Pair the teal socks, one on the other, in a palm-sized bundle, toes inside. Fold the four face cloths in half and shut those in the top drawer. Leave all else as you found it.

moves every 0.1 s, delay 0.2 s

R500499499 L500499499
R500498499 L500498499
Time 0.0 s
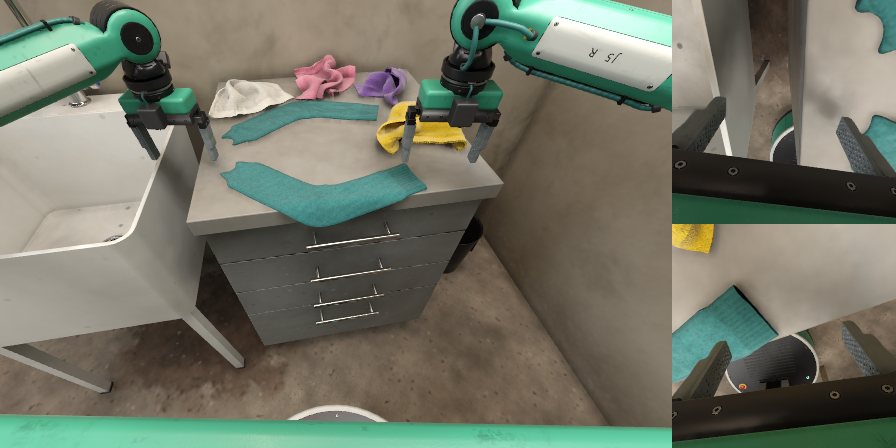C549 R546577358499600500600501498110e624536309 L422588371500600500600500500110e363546300

R501494499e499496501 L500494499e502495502
R501488499e499490501 L501488499e502489502
R500483499e499484501 L501483499e501484502
R500479499e499481501 L500479499e501481502
R500476499e499479501 L500475499e502479502
R501473499e498478501 L500473499e502479502
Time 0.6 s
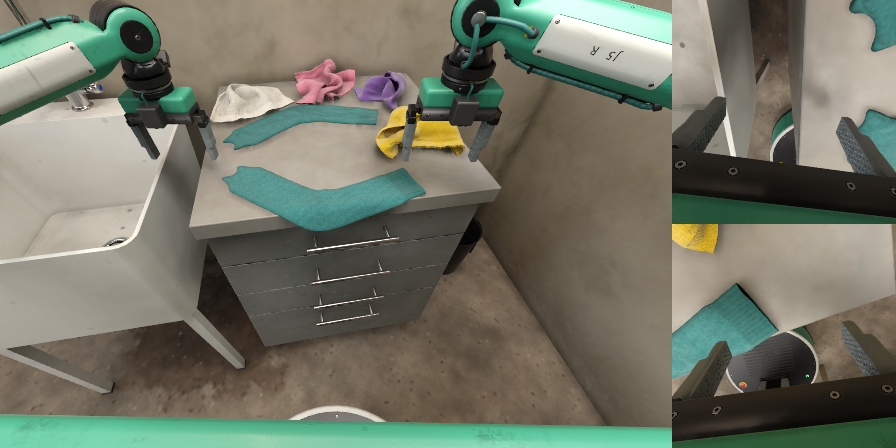C549 R546577358499600500600501498110e624535309 L422587371500600500600500500110e363546300

R500475499e498480501 L501475499e502480502
R500481499e499483501 L501481499e501482502
R500483499e499483501 L500482499e501482502
R501482499e499482501 L500481499e501482502
R500479498e499482501 L500479499e501481502
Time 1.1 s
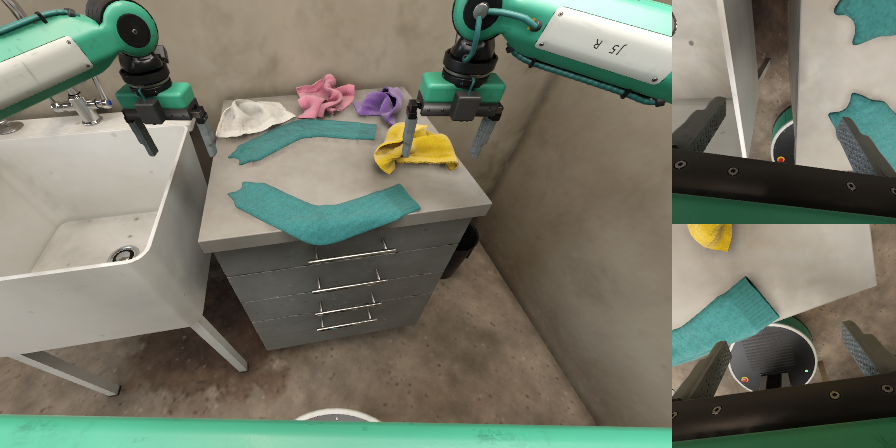C549 R546575358499600500600501498110e624534309 L422585371500600500600500500110e363544300

R500479498e499482501 L500479499e501481502
R500481499e499482501 L501480499e501481502
R501480499e499481501 L501480499e502481502
R501479499e499481501 L501479499e502481502
R501480499e499482501 L500480498e501481502
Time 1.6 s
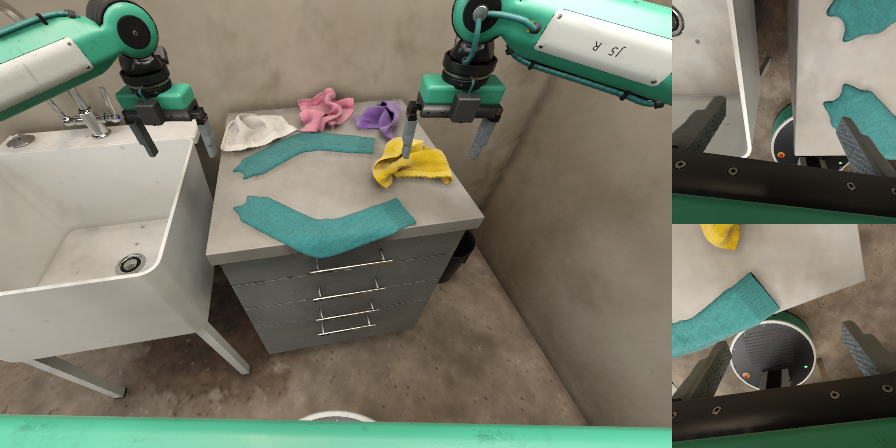C549 R546576358499600500600501498110e624535309 L422586371500600500600500500110e363545300

R500480499e499481502 L500479498e501481502
R500478499e499479501 L500477499e502479502
R500479499e499480501 L501479499e502480502
R500479499e499481501 L501479499e502481502
R500480499e499482502 L500480499e502481502
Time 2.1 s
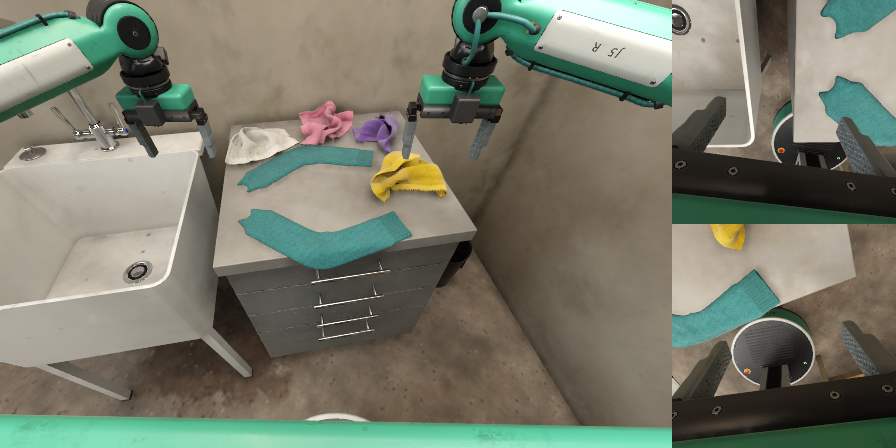C549 R546576358499600500600501498110e624535309 L422586371500600500600500500110e363545300

R501479499e499481501 L500479499e502480502
R501481498e499482501 L500481499e502482502
R500481498e499483501 L501481499e502483502
R500482499e499484502 L501482499e502483502
R500485499e499484502 L500485499e501483502
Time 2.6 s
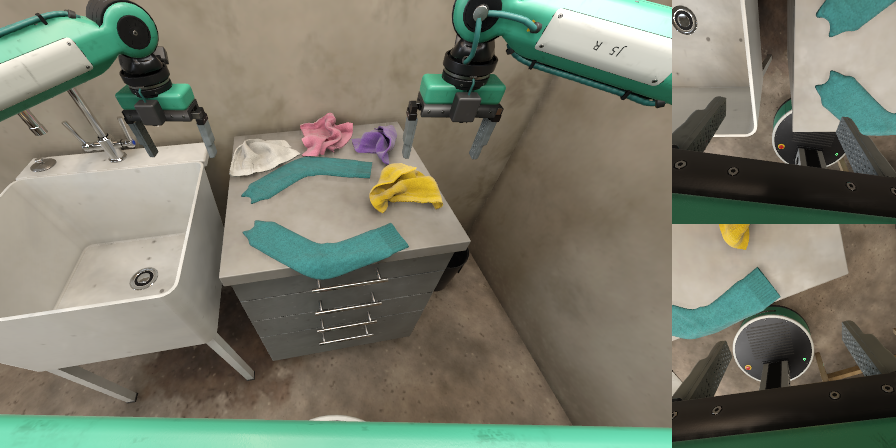C549 R546575358500600500600500498110e624535308 L422586371500600500600500500110e363545300

R501490499e500488501 L500490498e501487501
hold
L501498499
hold
hold
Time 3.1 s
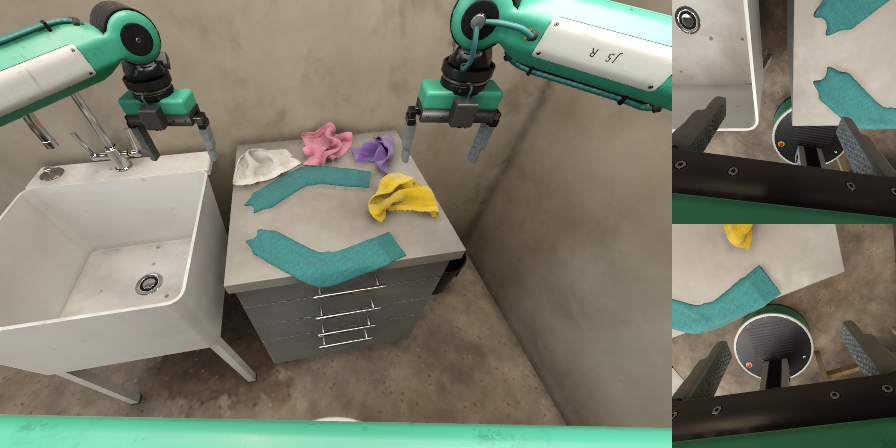C549 R546577358499600500600501498110e624536309 L422588371500600500600500500110e363546300

L500498498
B501499501
B506494506
B514484514
B525473524
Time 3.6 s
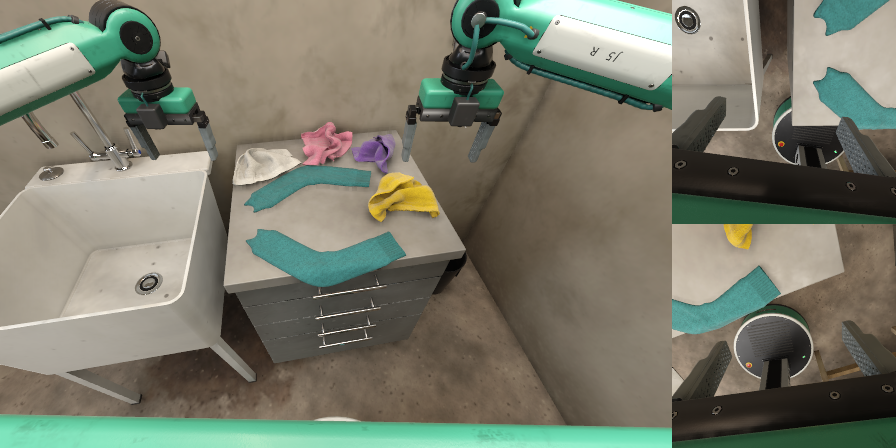C549 R546577358500600500600500498110e624535309 L422587371500600500600500500110e363546300

B533465532
B539460537
B540459538
B538461537
B532466532
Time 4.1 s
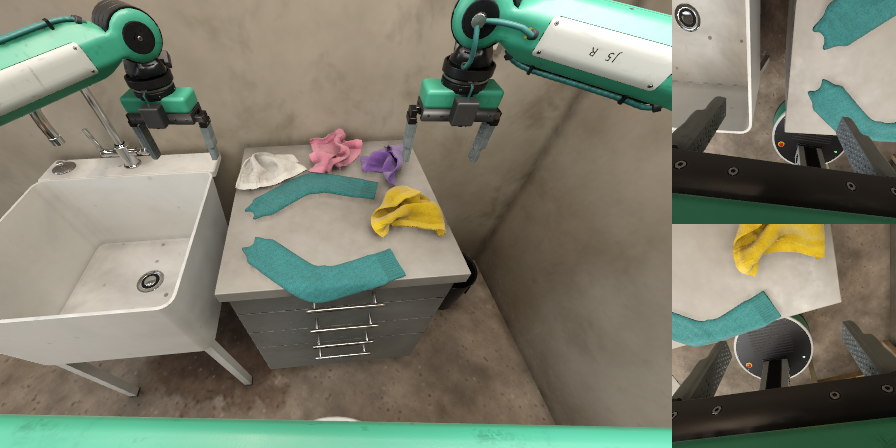C549 R547577358499600500600501498110e624536309 L422587372500600500600500500110e363546300

B525474524
B515484515
hold
hold
hold
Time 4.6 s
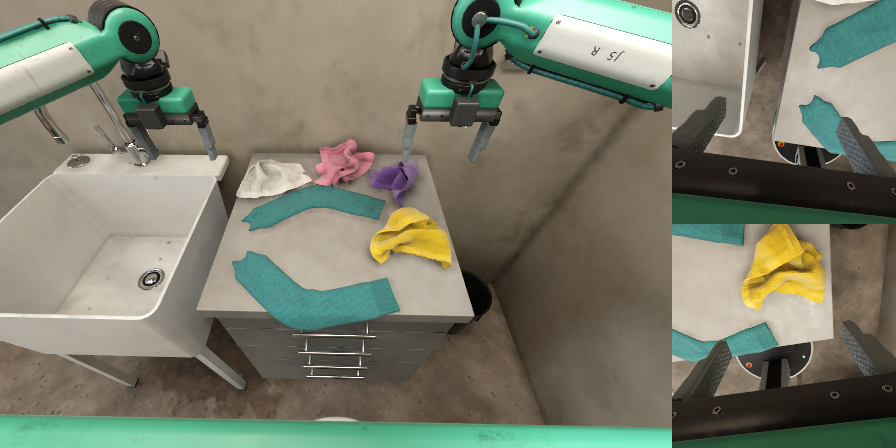C549 R546577357499600500600501498110e623535307 L421587370500600500600500500110e362545298

hold
hold
hold
hold
hold
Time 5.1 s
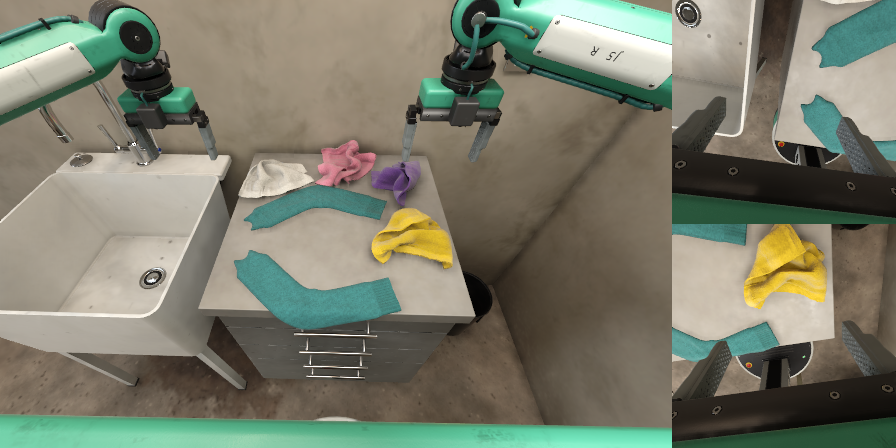C549 R547577358500600500600500498110e624535309 L422587371500600500600500500110e363546300

hold
hold
R497509495500508500496 L505507496500508500496
R494518491500515500492 L509515493500515500492
R493521489500518500500 L510518491500518500500
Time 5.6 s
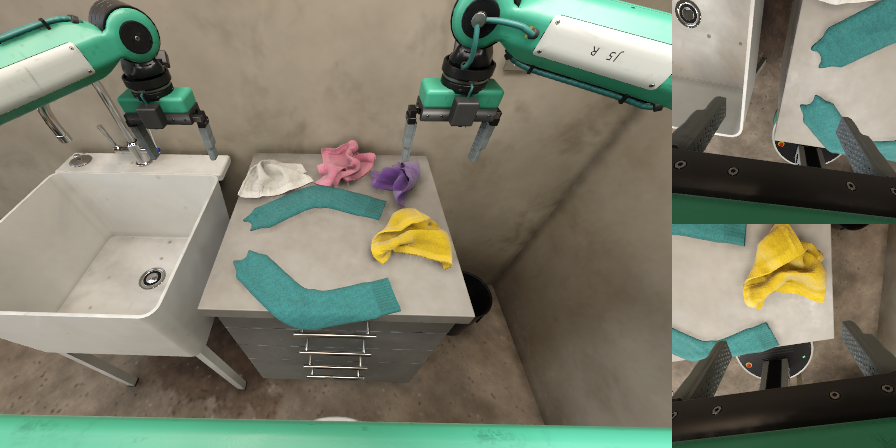C549 R546577358500600500600500498110e624535309 L422587371500600500600500500110e363546300

R492520489500518500495 L510517491500519500495
R492520488500518500500 L511517491500518500500
R493520489500518500496 L511517491500518500496
R493520489500518500500 L510517491500518500500
R492520489500518501496e498505503 L510518491500518500496e502505502
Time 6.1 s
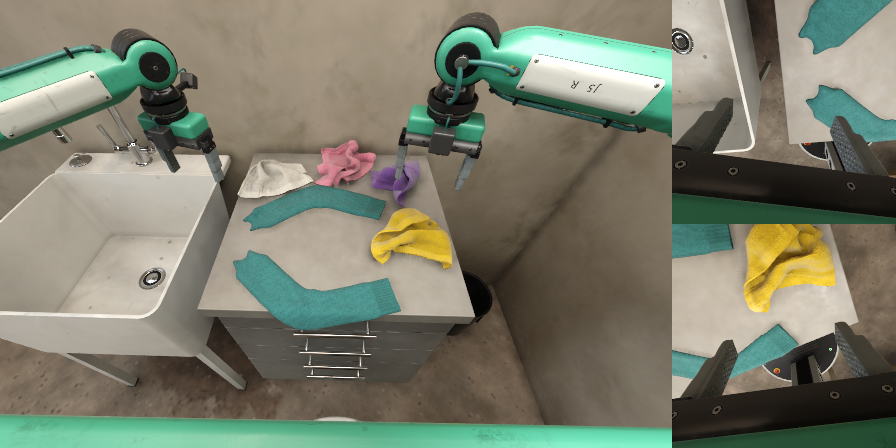C549 R542588353500600500594500467097e624539309 L427596367500600500595500468097e363550300

R492520489501518500500 L510517491500518500500
R493520489501518500496 L511517491500519500496
R492520488500518500500 L510518491500518500500
R493520489500518500495 L510517492500518499495
R492520489500518501500 L510517491500518499500
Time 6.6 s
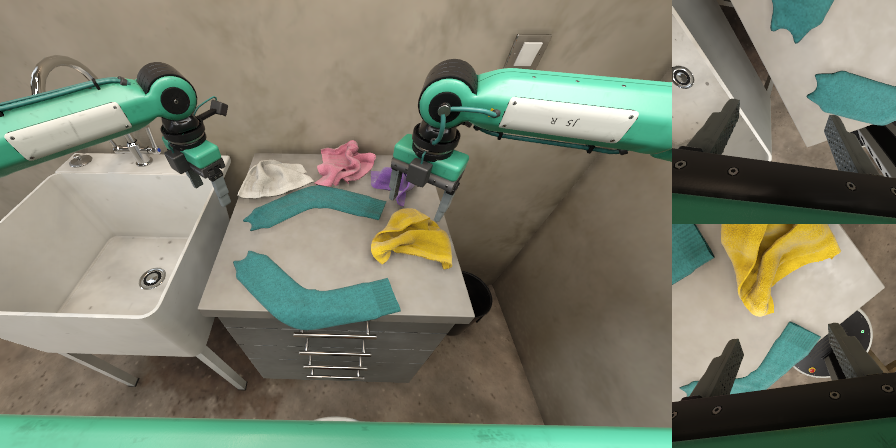C549 R538599347500600500578500437085e623542311 L432607363500600500578500438085e363554301

R492520489500518501496 L510517491500518500496
R493520489500518500500 L511517491500518500500
R493520490500518500496e494505505 L511517492500518500496
R492520489500518500500e494506505 L510517492500518500500e505506504
R492520489500518500496 L510517491500518500496e505504505
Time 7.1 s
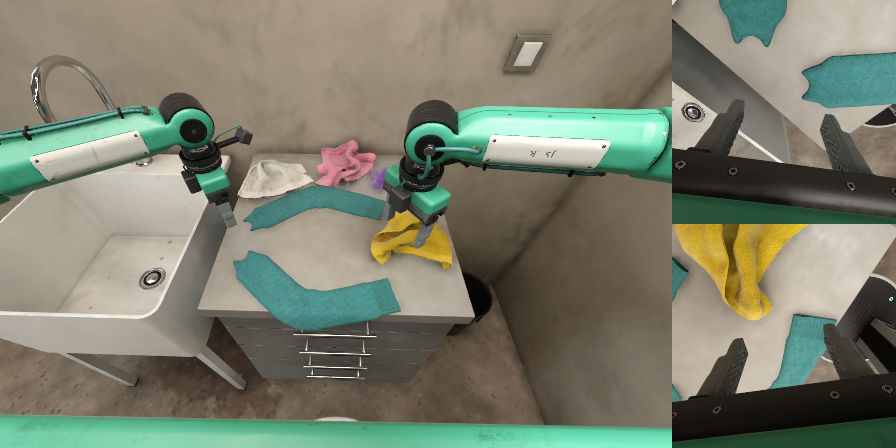C549 R534611342500600500552500414076e621547313 L438617359500600500553500415076e364558302

R493520489500518500500 L510517491500518500500
R493520489500518500495 L510517491501518500495
R492520489500518500500 L510518491500518500500
R492519489500517500496 L511517491500518500496
R493520489500518500500 L511517492500518500500
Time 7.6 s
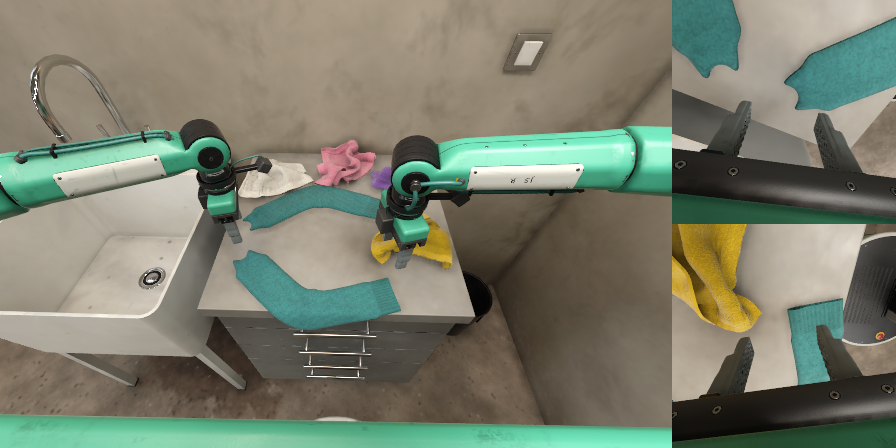C549 R529622337500600500520500402063e618551316 L443626355500600500521500402063e366561304

R493520489501518500496 L510517492500518500496
R492520489501518501500 L510518491500519499500
R492519490500517501500 L510516491500517499500e506504505
R496512493500511500500 L506509494500510500500e505503504
L502502498e502500502
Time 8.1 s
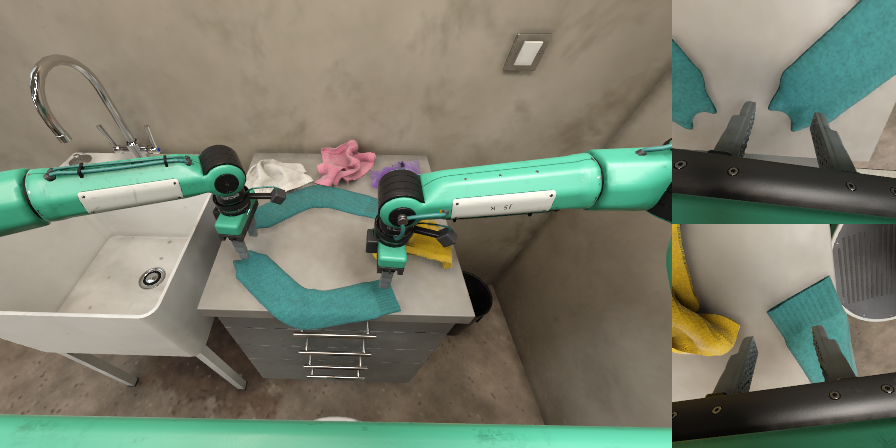C549 R525633332500600500486500401055e614558318 L449636351500600500486500401055e369566306

Le501501501
hold
L501499499500500500500
hold
L500499499
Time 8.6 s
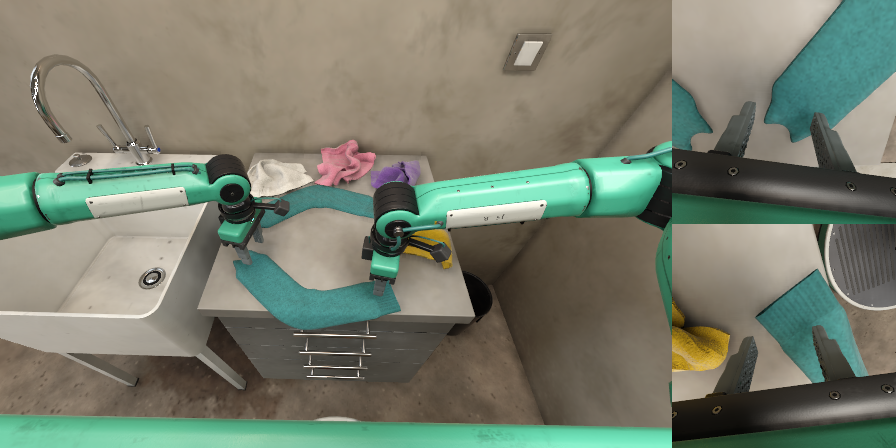C549 R524637330500600500477500403055e613560319 L450639350500600500477500403055e370566307

R501498498
hold
hold
hold
R500505500 L501503499
R500511501 L501508499
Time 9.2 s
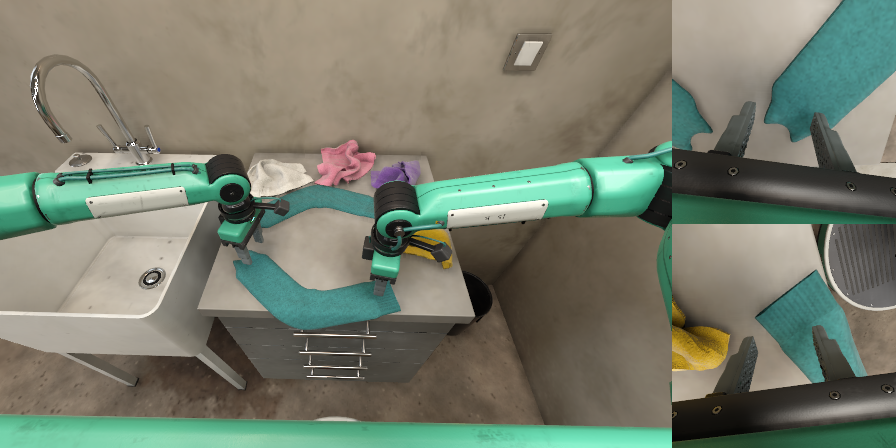C549 R524636330500600500477500403055e613560319 L450639350500600500477500403055e370566307

R501514501 L500510499
R501513500e498504501 L500509500
R500512500 L500508500
R500512500 L500508499
R501508500 L500505498
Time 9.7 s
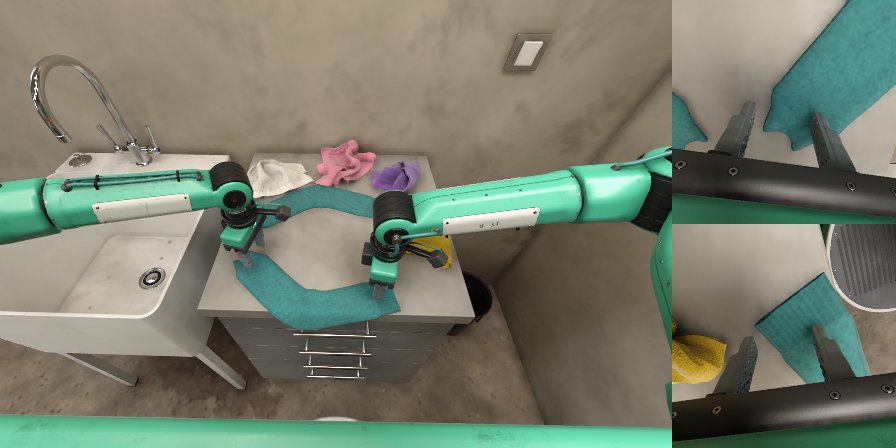C549 R524643331500600500477500403055e613563319 L450644350500600500477500403055e370568307

L501501499
hold
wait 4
L501498498
hold
hold
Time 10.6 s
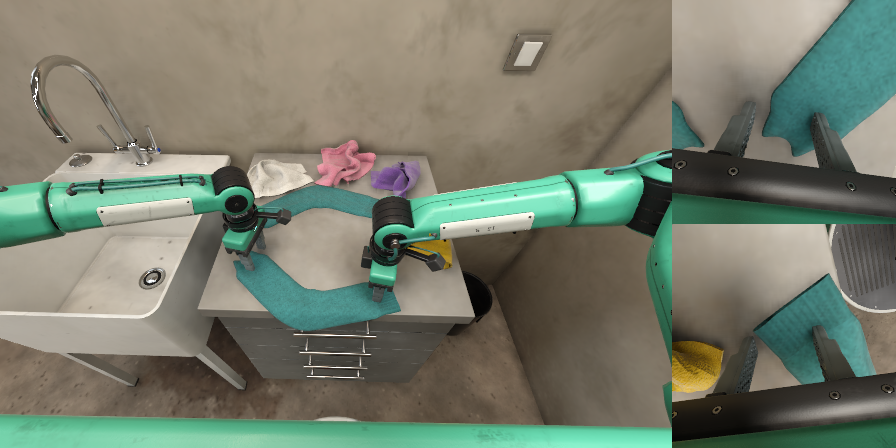C549 R524645331500600500477500403055e612564319 L450646350500600500477500403055e370570307

hold
R500502499 L500501499
R500503499 L500502499
L500502500
hold
hold
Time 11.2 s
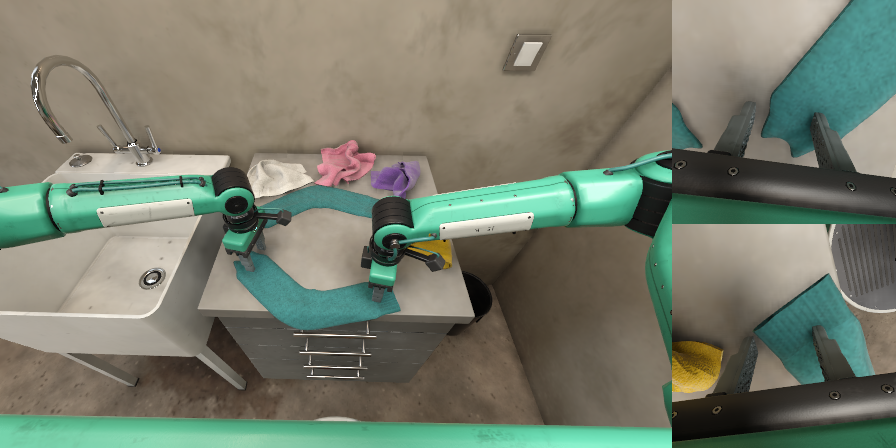C549 R524646331500600500477500403055e612565319 L450646349500600500477500403055e370570307

L501500499
R501503500500500500490 L501500499501500500490
R501502500
R500501499
R500501500501500500494 L500500500500500500494
hold
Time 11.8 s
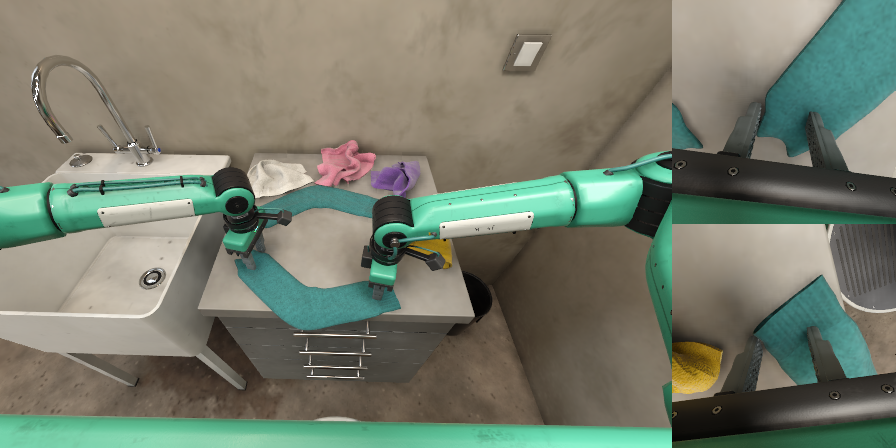C549 R524646331500600499477499403045e612565319 L450646350500600500477500403045e371570307

R501501500501500500497 L500500499500500500497
hold
hold
R501501500501500500496 L501500499501500500496
hold
